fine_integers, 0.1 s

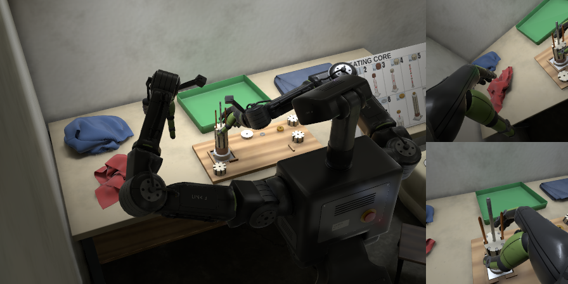R 519 126 155, 39 52 -76, 84 -53 7, 60, tips 15 9 124, 24 83 125, 6 84 125, -10 41 61, -21 39 55. L 378 354 327, 0 0 -100, -100 0 0, 96, tips 15 12 123, 21 -106 124, 4 -106 125, -13 -107 122, -28 -104 102. Base. Camera -787 631 1180, 74 -27 -62, -37 -93 -4
51908,12630,15468,-23583,-13374,-9265,5994,1495,882,12426,2415,8310,12506,577,8442,12536,-1014,4103,6060,-2143,3921,5537,37771,35415,32717,22208,-22183,15,9600,1503,1195,12310,2112,-10563,12425,401,-10617,12531,-1256,-10692,12153,-2816,-10435,10223,0,0,0

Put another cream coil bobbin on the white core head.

51787,12489,15450,-23582,-13376,-9259,5863,1507,960,12430,2414,8251,12518,582,8378,12532,-1010,4006,6573,-2144,3959,5726,37770,35419,32717,22215,-22188,13,9600,1500,1194,12310,2112,-10563,12425,401,-10616,12531,-1257,-10692,12153,-2817,-10435,10224,-2,8,1
